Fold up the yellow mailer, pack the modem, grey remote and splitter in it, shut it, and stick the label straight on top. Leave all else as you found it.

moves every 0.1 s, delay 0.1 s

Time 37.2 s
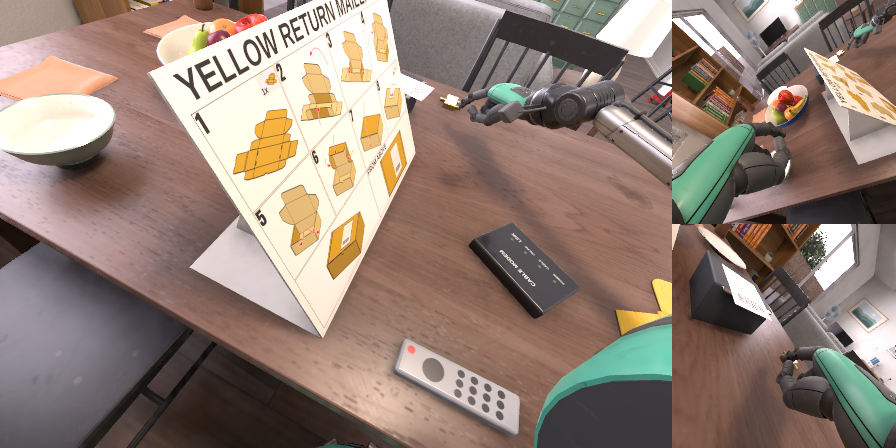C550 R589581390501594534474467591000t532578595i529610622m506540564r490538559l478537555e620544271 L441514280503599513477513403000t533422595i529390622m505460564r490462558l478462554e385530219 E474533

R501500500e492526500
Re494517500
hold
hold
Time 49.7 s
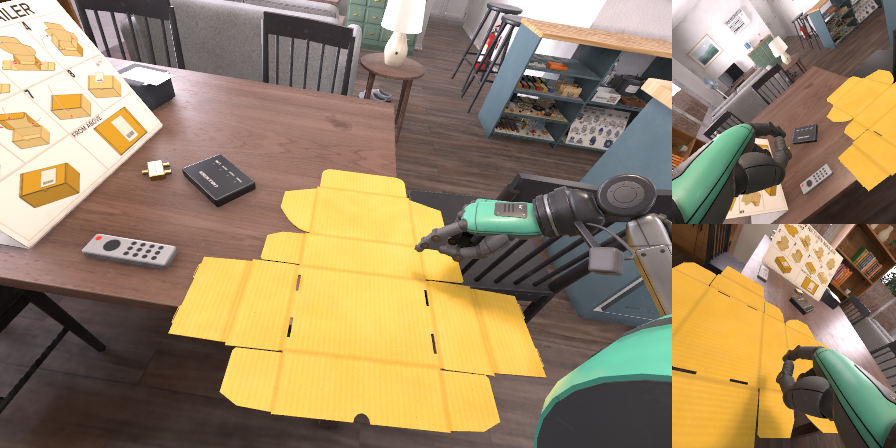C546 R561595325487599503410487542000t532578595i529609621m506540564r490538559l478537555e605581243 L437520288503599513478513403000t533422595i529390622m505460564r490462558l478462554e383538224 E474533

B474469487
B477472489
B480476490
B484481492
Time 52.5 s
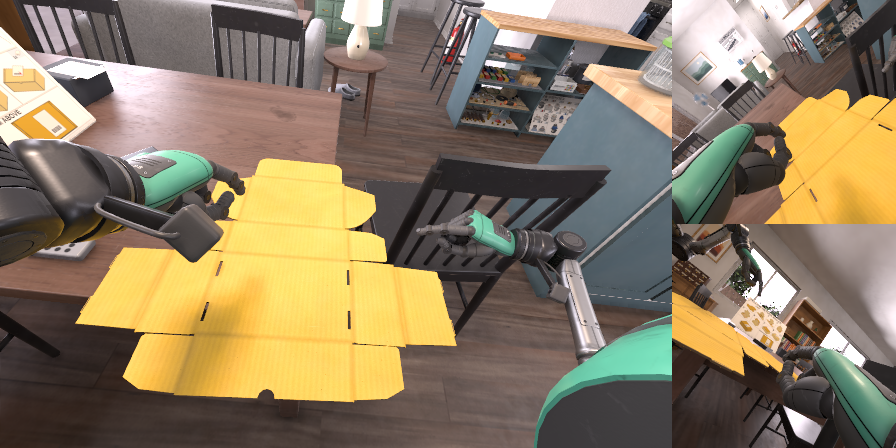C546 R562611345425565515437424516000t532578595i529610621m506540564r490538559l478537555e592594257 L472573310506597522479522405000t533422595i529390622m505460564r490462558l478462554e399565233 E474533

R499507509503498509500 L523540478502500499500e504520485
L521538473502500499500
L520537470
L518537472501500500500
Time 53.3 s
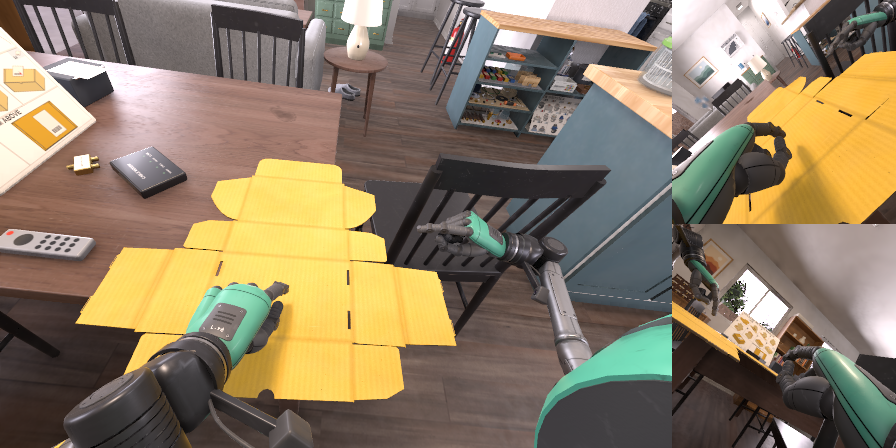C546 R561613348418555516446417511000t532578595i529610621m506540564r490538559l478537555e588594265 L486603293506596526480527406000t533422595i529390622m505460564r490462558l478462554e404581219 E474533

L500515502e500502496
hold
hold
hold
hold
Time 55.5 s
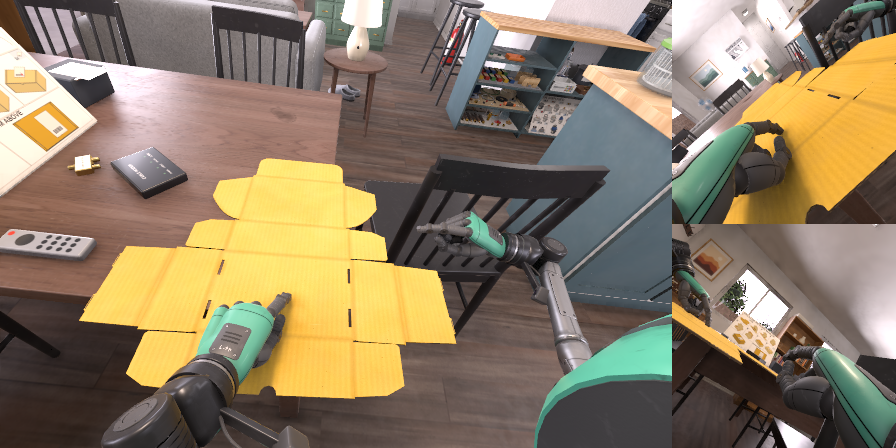C545 R561613348418556516446417511000t532578595i529610621m506540564r490538559l478537555e588594265 L487614294508595530481531407000t533421594i529384618m505460564r490462558l478462554e404584214 E474533

L499511501i500512505
hold
Lt500502502i500513505
L499511501495500502500i499514506
Li499515506
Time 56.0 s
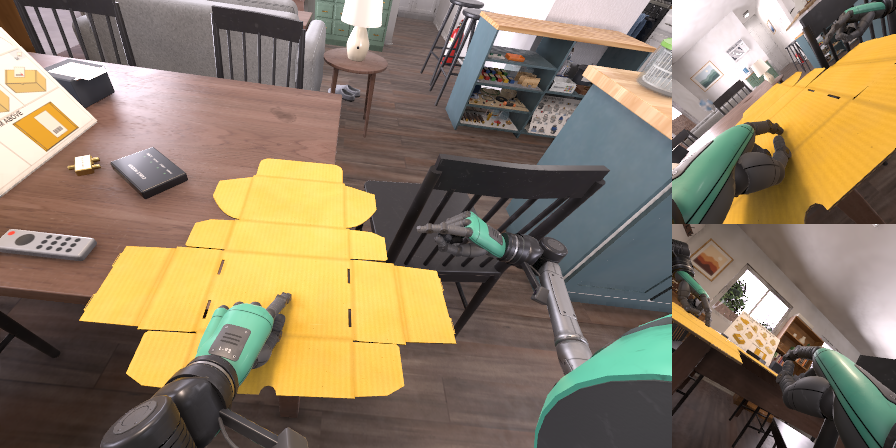C545 R561613348418556516446417511000t532578595i529610621m506540564r490538559l478537555e588594266 L487614295509595531481532407000t533421593i529384618m505460564r490462558l478462554e404584214 E474533

Lt500502502i499515506
R496509502500500502500 L499512500i500515505
R490526503501500505500 L499513500i500516505
R484537504502499507500 L499514500i500516506
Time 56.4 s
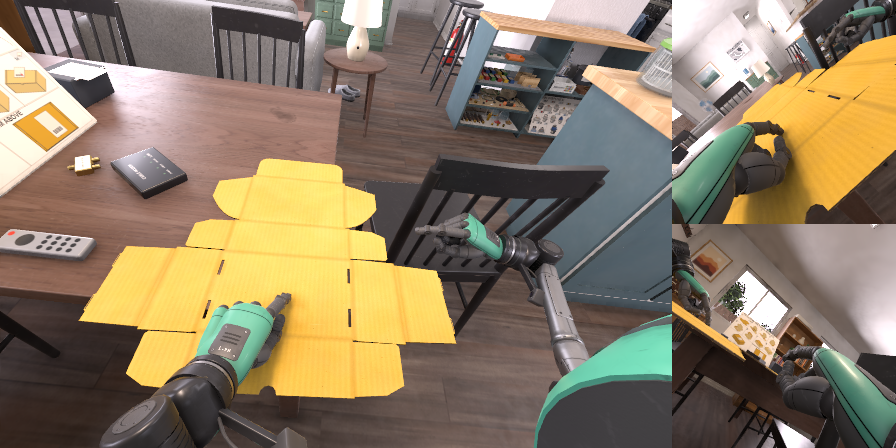C545 R560616348417554516447416511000t532578595i529610621m506540564r490538559l478537555e588594266 L487614295509595531480533407000t533422594i529385619m505460564r490462558l478462554e404584214 E474533

R482540505502499507500 Lt500502502i500517506
R478534504501498507500
R471523503500498506500 Li499519506
R466512503500498504500 Li499520506
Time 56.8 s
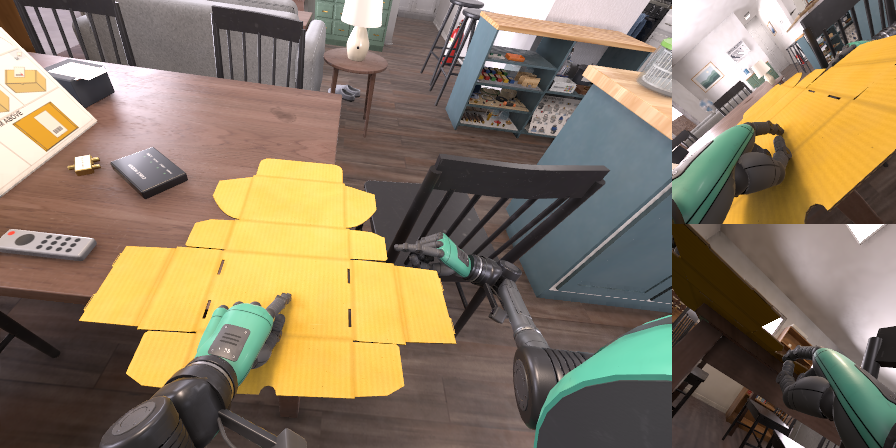C545 R551630350411543515457410507000t532578595i529610621m506540564r490538559l478537555e580593276 L487614295509594532481533408000t533421594i529385619m505460564r490462558l478462554e404584214 E474533

R465503503500497502500 Lt501503503i499521506
R466498503500497502500 Li499521506
R467494504500498502500 Li499522506
R468492503
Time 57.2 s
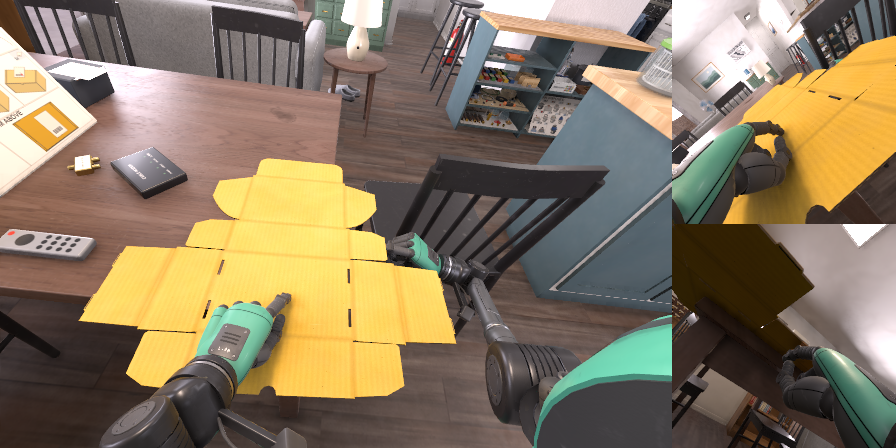C545 R535631350409539512461408505000t532578595i529610621m506540564r490538559l478537555e573595278 L487614295509594532481533408000t533422594i529386620m505460564r490462558l478462554e404584214 E474533

R468492503500499501500 Li499523506
R474487504500498501500 Li498523506
R483476506500497500500 Lt500501502
R493468503500497496500e507504490 Li498524507
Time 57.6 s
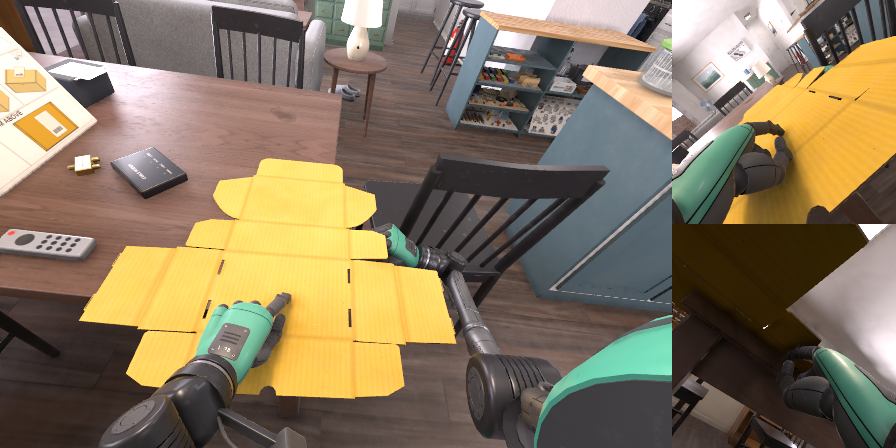C545 R524627351408538510462408504000t532578595i529609621m506540564r490538559l478537555e567598275 L487614295509594532481533408000t533423595i530387620m505460564r490462558l478462554e404584214 E474533

R500464495499496491500
R504464487499496486500i500504499 Lt500499499i498525507
R505468482499497483500i502505498 Li498527507
R505474477499498482500i503506498 L499517500
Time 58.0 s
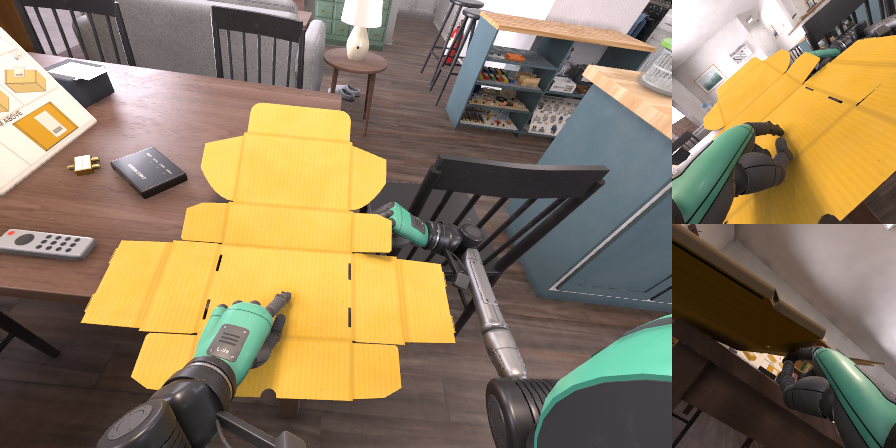C545 R523613349413550505450413503000t532578595i526606623m506540564r490538559l478537555e572599269 L487613295510594533481535408000t533423596i529386620m505460564r490462558l478462554e404584213 E474533

R505478473499499482500i504506498 Lt500499499i499528507
R504483472499500482500i504506497 L498516500
R503488475500500481500i504505498 Li499528506
R502493478500499481500i504505497 Li498528506
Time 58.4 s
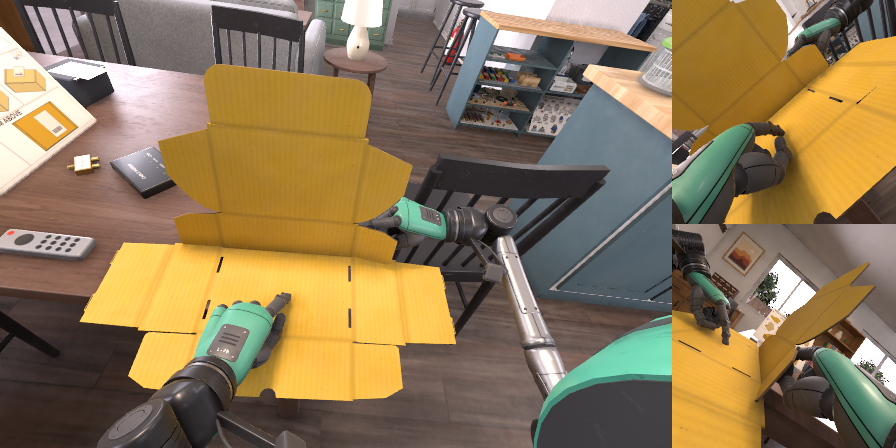C546 R526604338430571503429430504000t532578595i527609622m506540564r490538559l478537555e583599258 L487613295510594533481535408000t533422595i529388621m505460564r490462558l478462554e404584213 E474533

R502497480499499482500 Li497527505
R502500482499498482500i502502499
R501503483499497481500t501500499 L499515498
R501504487499496485500t501500499i502501500
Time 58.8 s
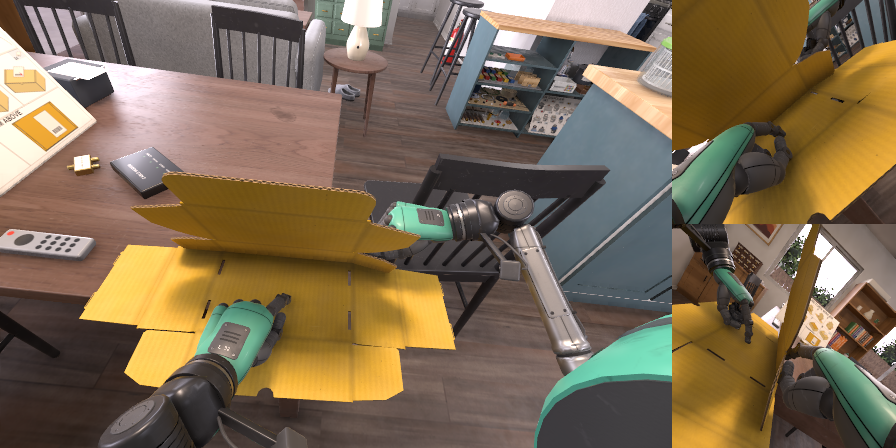C546 R528602328455589502411455503000t532578595i530614620m506540564r490538559l478537555e591595254 L487613295509594532481534408000t533422595i529391621m505460564r490462558l478462554e404584214 E474533

Ri501499500
R501502505500499502500i501498501
R501501517500500511500i501497501
R502502524501501516500t500500501 Li497525505
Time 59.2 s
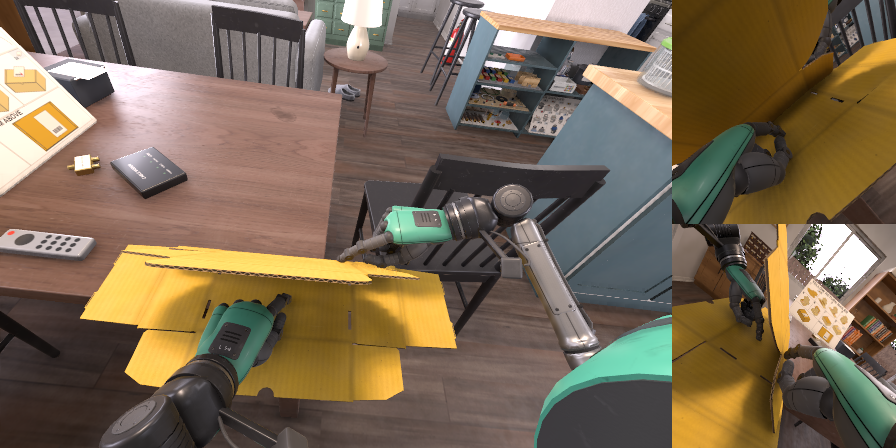C546 R529603327459591500409459501000t533578594i530614619m506540564r490538559l478537555e594593255 L487613295509594532481534408000t533422595i529390621m505460564r490462558l478462554e404584214 E474533

R504506524501503518500i500496502
R507510523501503518500
R510514523501502518500i500496502
R517517522501502516500i499498500
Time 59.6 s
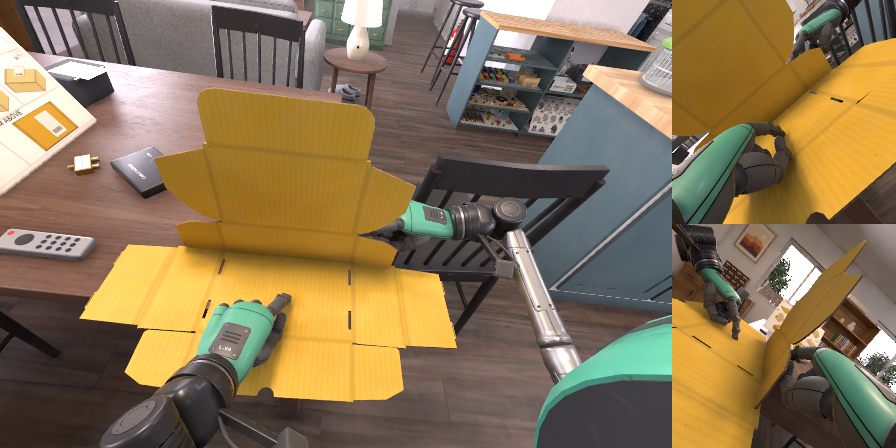C546 R530605337436577502423436503000t533578595i530610621m506540564r490538559l478537555e587596258 L487613295509594532481534408000t533422595i529390621m505460564r490462558l478462554e404584214 E474533

R529518519501504513500i499500500
R539514513501505508500
R544507505500505502500
R542497497499506496500
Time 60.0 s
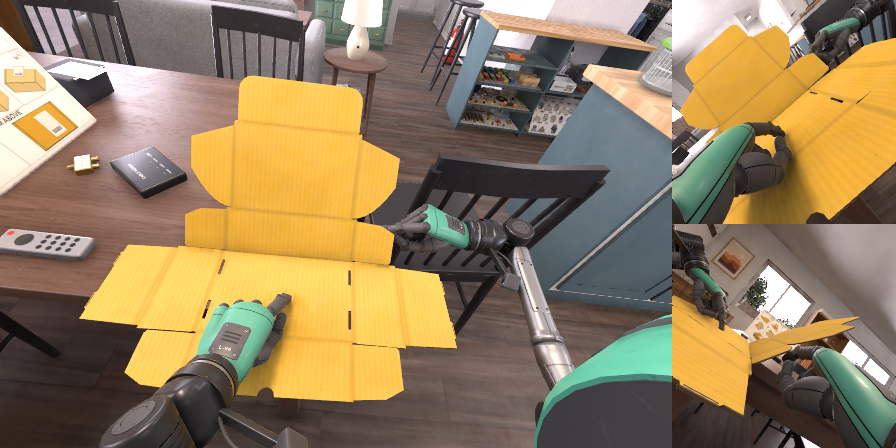C546 R541611344424565507435424506000t533578595i529610622m506540564r490538559l478537555e584597262 L487613295509594532481534408000t533422595i529390621m505460564r490462558l478462554e404584214 E474533

R536487490498508491500 Li498526506
R529478483497509488500
R522471478496510486500
R517467477496510485500
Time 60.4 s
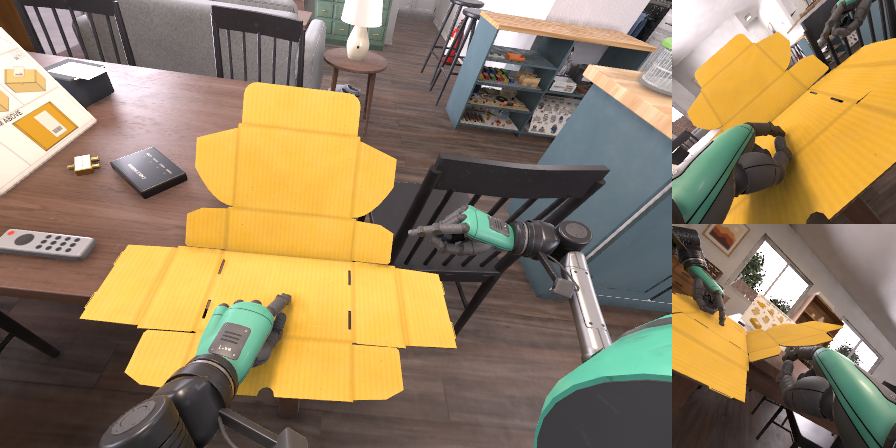C546 R559604339435575514427434517000t533578595i529610622m506540564r490538559l478537555e592594254 L487613295509594532481534408000t533422595i529390621m505460564r490462558l478462554e404584214 E474533

R515467476496510485500
R511475482497508489500
R504489492498503495500
R500498500499500499500 Li497526505
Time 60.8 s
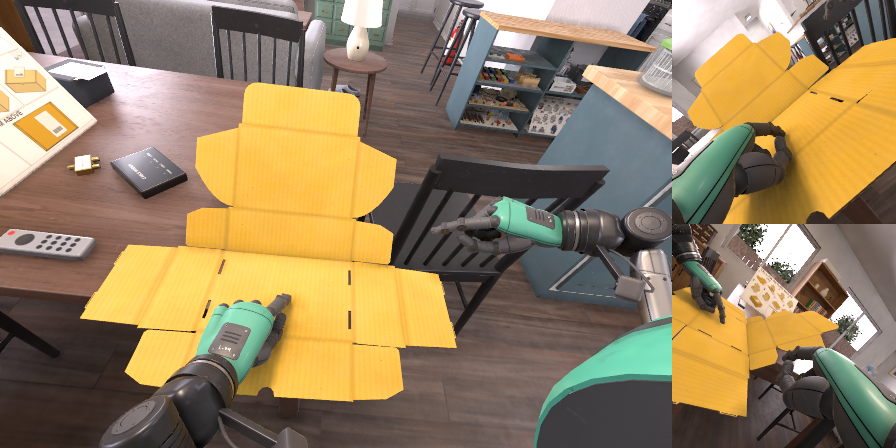C545 R565592330453586518419450530000t533578595i529610622m506540564r490538559l478537555e599591241 L487613295509594532481534408000t533422595i529390621m505460564r490462558l478462554e404584214 E474533

hold
R500501501
L498511499
L498503499
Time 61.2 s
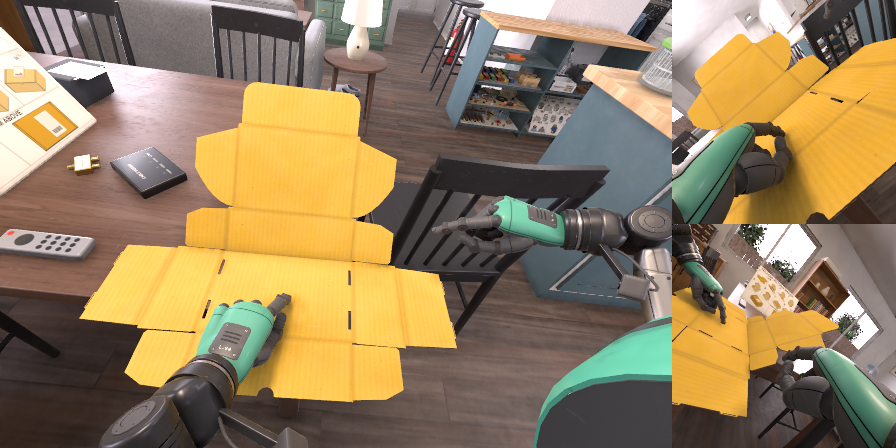C546 R565592330453587517419450530000t533578595i529610622m506540564r490538559l478537555e599590241 L487613295509594532481533408000t533422595i529390621m505460564r490462558l478462554e404584214 E474533

L499496500
L499490499
L498484499494502502500i497520502
L496475498493505503500i498511501e493484519
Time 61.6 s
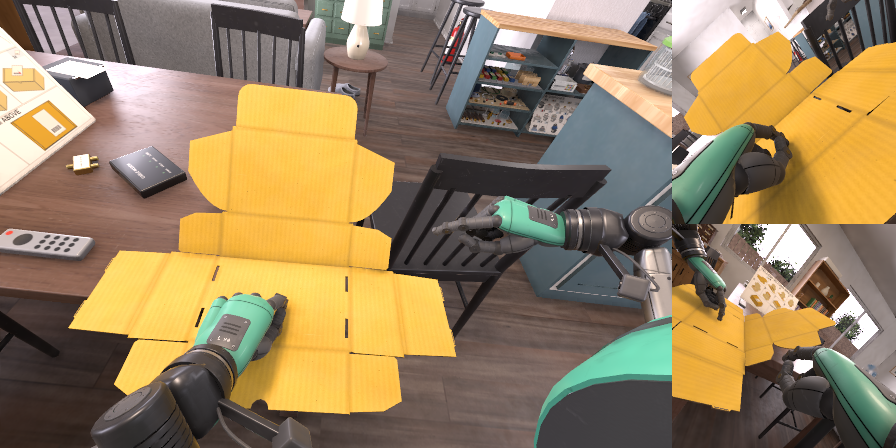C546 R565592329453587517419450530000t533578595i529610622m506540564r490538559l478537555e599590240 L487609294508596528480529406000t533422595i527410626m505460564r490462558l478462554e404584216 E474533

L494472500493509503500i501493499e488478518
L490479503494513503500i502483498
L488485506496516502500i502482497
L487488507497516500500
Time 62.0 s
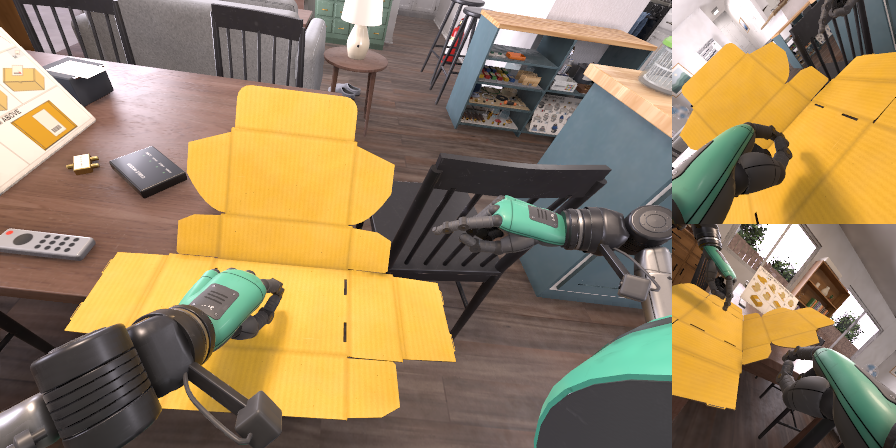C546 R565592329453586517419450530000t533578595i529610622m506540564r490538559l478537555e599590240 L484599295507598518464520409000t533422595i527403625m505460564r490462558l478462554e400576222 E474533

L487489508497516500500i501490497
L487490509497516500500
L488491510497516500500
L489491510498517500500
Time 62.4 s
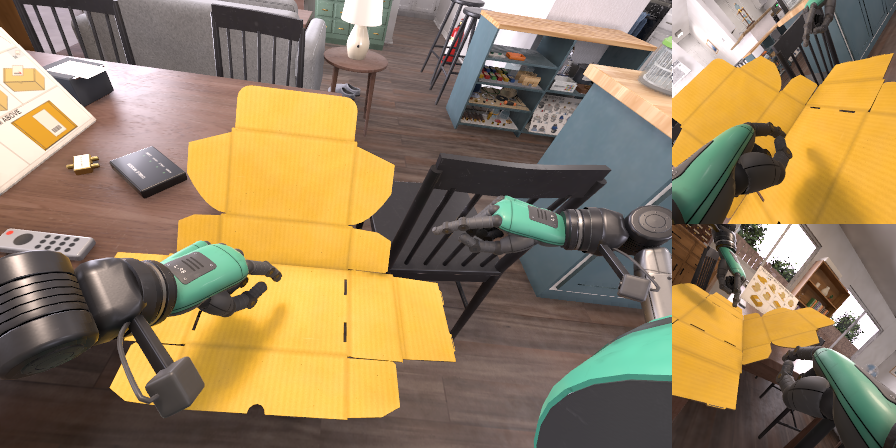C546 R565592329453587517419450530000t533578595i529610622m506540564r490538559l478537555e599590240 L478595298510599513443516419000t533422595i529391622m505460564r490462558l478462554e394566222 E474533

L490490510498517500500
L490490510497516500500
L491491510497516500500
L491491511498516501500
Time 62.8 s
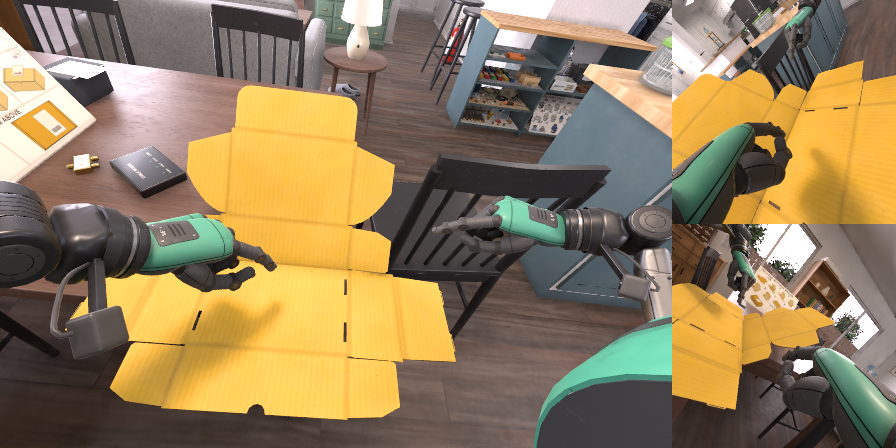C546 R565592329453587517419450530000t533578595i529610622m506540564r490538559l478537555e599590240 L474590303512599507425514435000t533422595i529390621m505460564r490462558l478462554e392561224 E474533

L492491511498517501500
L492490511498517500500
L494492509498513500500
hold
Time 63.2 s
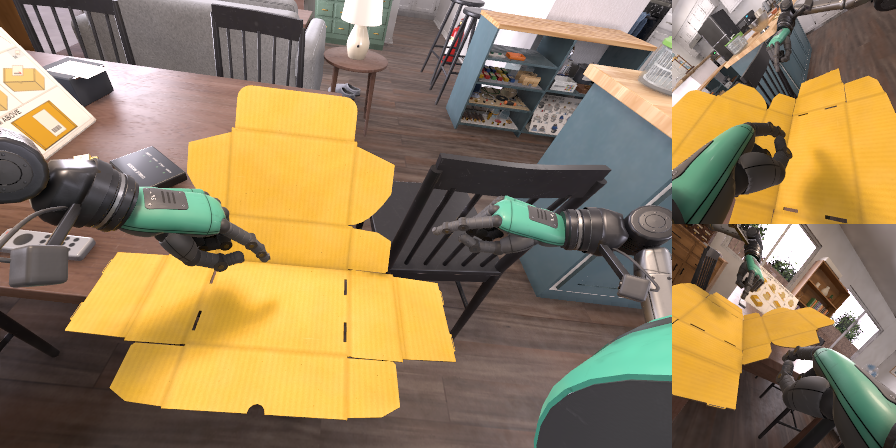C546 R565592329453587517419450530000t533578595i529610622m506540564r490538559l478537555e599590240 L470586307513599501411512455000t533422595i529390621m505460564r490462558l478462554e394558231 E474533

hold
hold
hold
hold
L500501499
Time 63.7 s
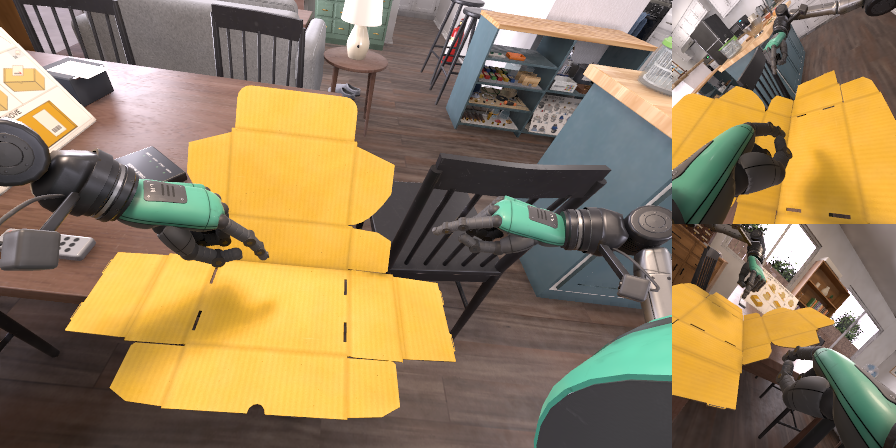C546 R565592329453587517419450530000t533578595i529610622m506540564r490538559l478537555e599590240 L470586308513599500410511458000t533422595i529390621m505460564r490462558l478462554e395558233 E474533

L500501499
hold
hold
R500497500 L500498500
R500491500e498494501 L500491500501500500500e504498498
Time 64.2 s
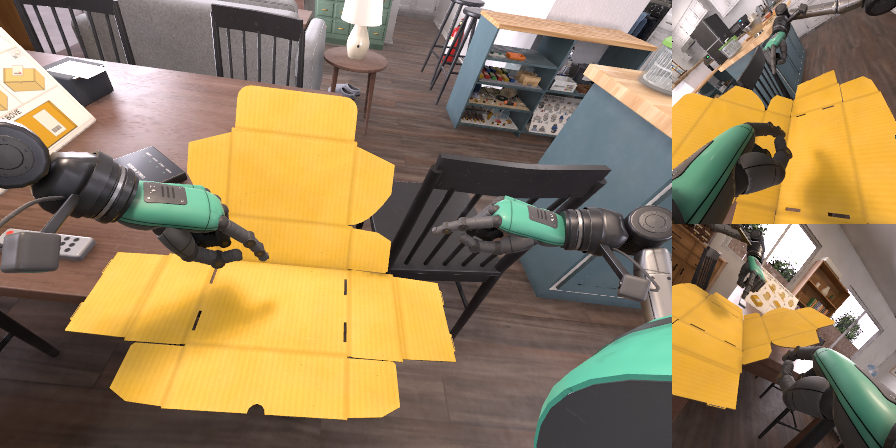C546 R565592329453587517419450530000t533578595i529610622m506540564r490538559l478537555e599590240 L470586308513599500410511457000t533422595i529390621m505460564r490462558l478462554e395558233 E474533

R500484500e497488501 L500483499e509494496
R501478499501500500500e497482500 L500477499e511488496
R501475498e498480501 L501475499e512486497
R500474500e499479501 L501474500e511483497
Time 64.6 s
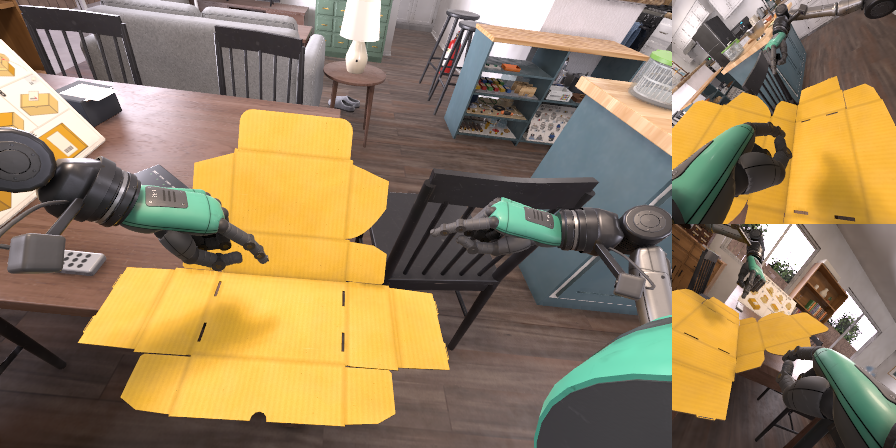C544 R563592333453586518419449529000t533578595i529610622m506540564r490538559l478537555e597594245 L468586311513599501410512457000t533422595i529390621m505460564r490462558l478462554e396563235 E474533

R500477501e500479500 L500478500e510482497
R500480500e500479499 L500481500e509483496
R500481500e499480499 L500481500e508483496
R500480500e499480499 L500480499e508482497
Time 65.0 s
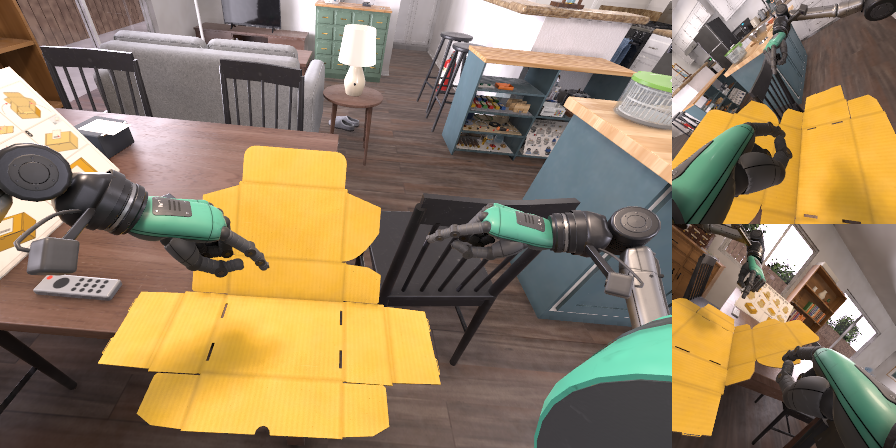C541 R561594338453586518419450529000t533578595i529610622m506540564r490538559l478537555e594596250 L466588316513599501411512457000t533422595i529390621m505460564r490462558l478462554e399568238 E474533

R500481500e500480499 L500481499e508482497
R500481500e500480499 L500481500e508483497
R500482500e500480499 L500482500e509484498
R500482500e500480499 L500482500e509484498
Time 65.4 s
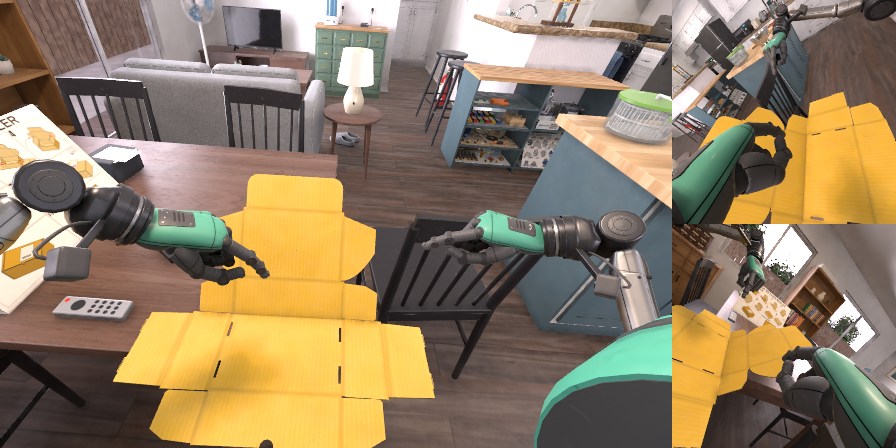C539 R559596342453586517419450529000t533578595i529610622m506540564r490538559l478537555e592598254 L463590319513599501411512457000t533422595i529390621m505460564r490462558l478462554e400571240 E474533

R500484500499500500500e499480498 L500485500e510486497
R500489500e499483498 L500490500499500500500e510489497
L499497500e507497499
R500501500
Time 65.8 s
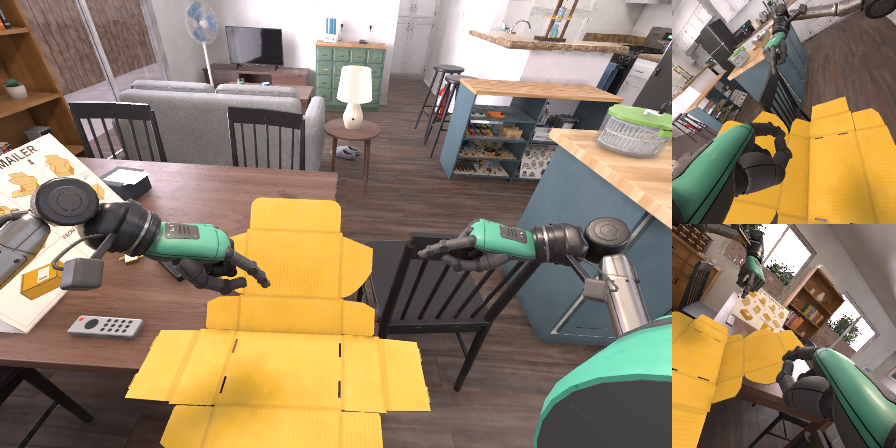C537 R557600346453586517419450529000t533578595i529610622m506540564r490538559l478537555e590599258 L461594323513599500411511457000t533422595i529390621m505460564r490462558l478462554e403574242 E474533

hold
L500498501
hold
B500500499
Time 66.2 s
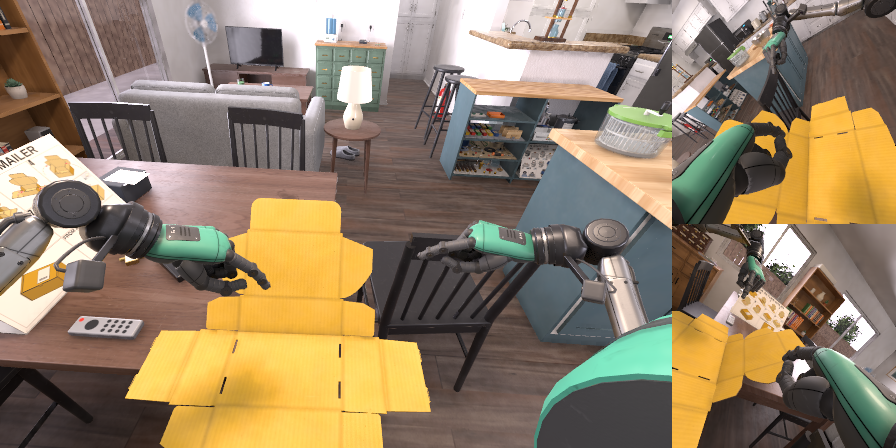C538 R557600346453587516418450529000t533578595i529610622m506540564r490538559l478537555e590598257 L462594323513599500411511457000t533422595i529390621m505460564r490462558l478462554e404574241 E474533

B500504492
B500511480
B500518465
B501525452
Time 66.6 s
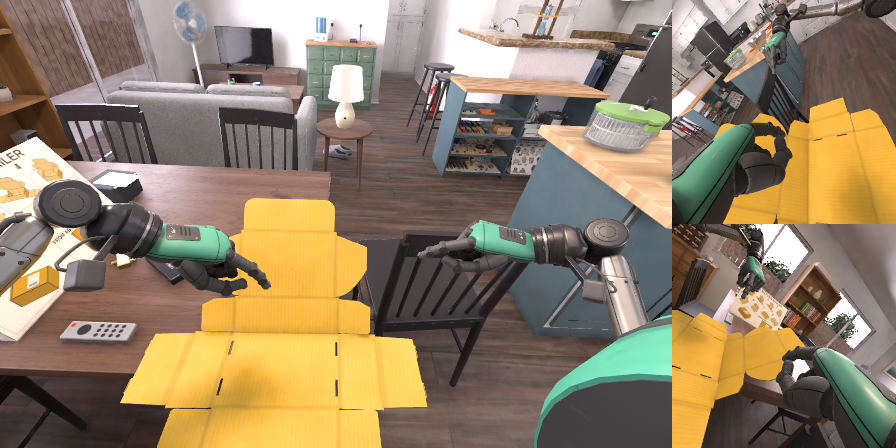C538 R557600345452586516419450529000t533578595i529610622m506540564r490538559l478537555e590598258 L461594323512599500411511457000t533422595i529390621m505460564r490462558l478462554e403574240 E474533

B501530442
B502534434
B502536429
B503537428
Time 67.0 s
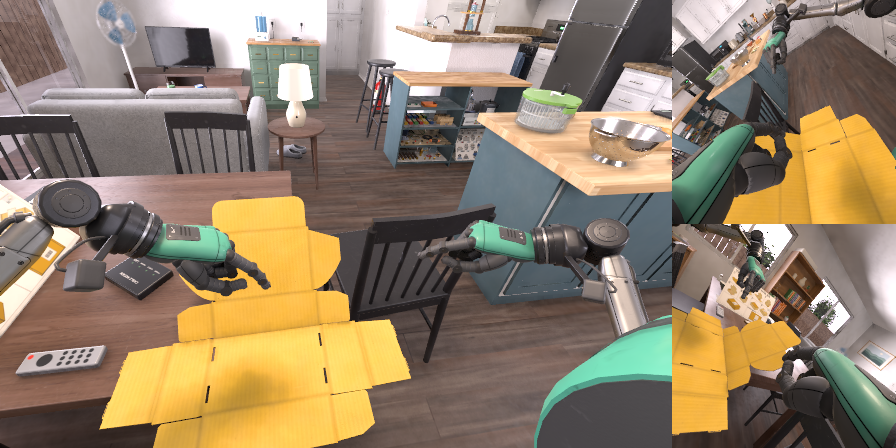C537 R557600346453586517419450529000t533578595i529610622m506540564r490538559l478537555e590598257 L462594323513599500411511457000t533422595i529390621m505460564r490462558l478462554e403574242 E474533

B502536430
B502533434
B501529442
B501524453
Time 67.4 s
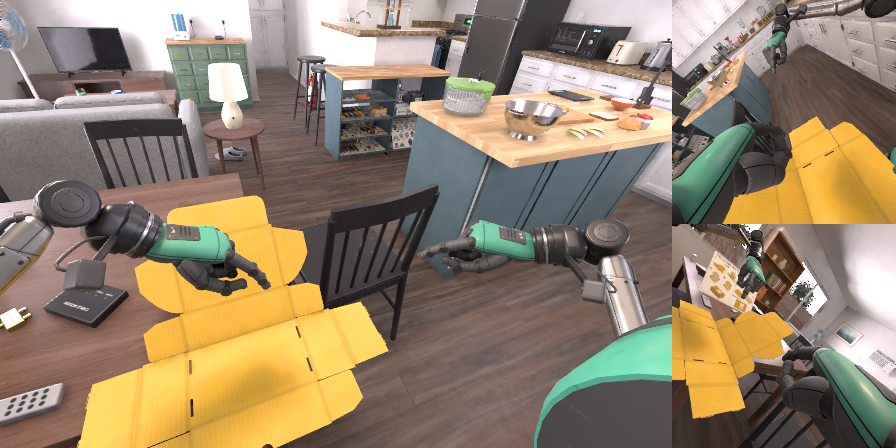C537 R557600346453586517418450529000t533578595i529610622m506540564r490538559l478537555e591598260 L462594323513599500411512457000t533422595i529390621m505460564r490462558l478462554e405574241 E474533

B501517466
B500510480
hold
hold
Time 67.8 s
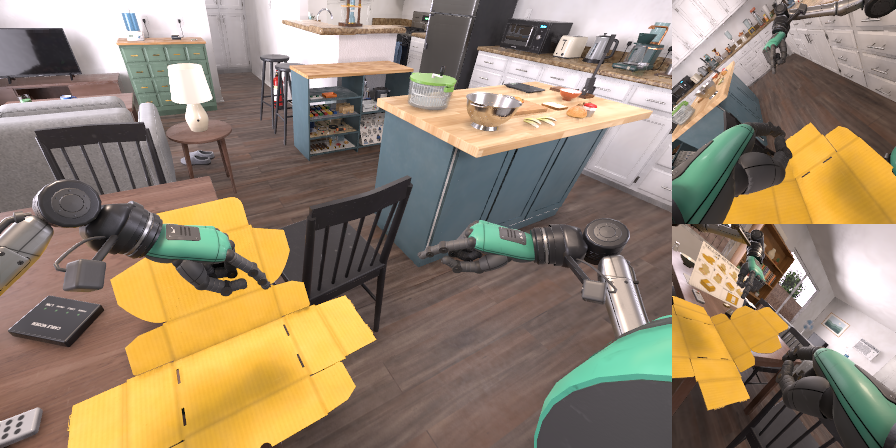C538 R557600346453587517418450529000t533578595i529610622m506540564r490538559l478537555e591598258 L462594323513599500411512456000t533422595i529390621m505460564r490462558l478462554e404574242 E474533

hold
hold
hold
E501500
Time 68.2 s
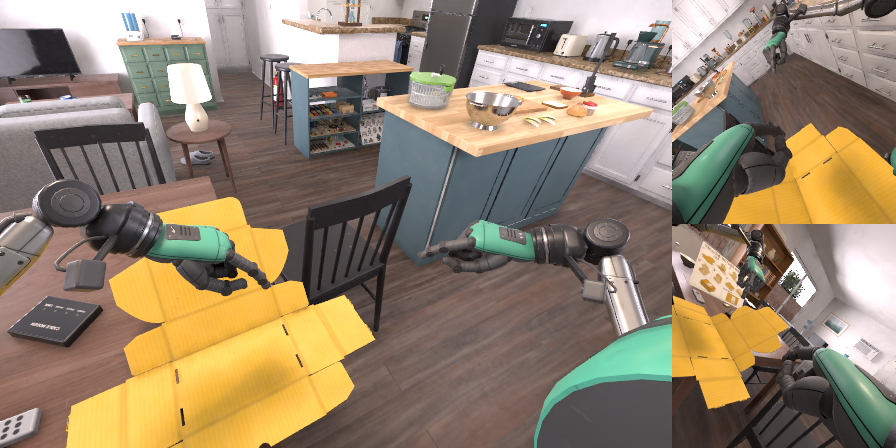C538 R557600346453586517419450529000t533578595i529610622m506540564r490538559l478537555e590598257 L462594323512599500411511457000t533422595i529390621m505460564r490462558l478462554e403574242 E474533

E514510
E540530
E567552
E580562
